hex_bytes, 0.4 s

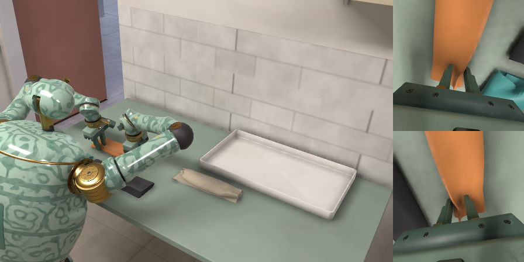R -217 953 1398, 8 98 16, 48 -18 86, 28. L -398 951 1501, 9 98 17, -48 19 -86, 27. Base. Camera 972, 1 50 87, 100 -2 0

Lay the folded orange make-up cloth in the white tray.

7FF83D8058007F7801DB17F67CE80D800800800DA9800800800
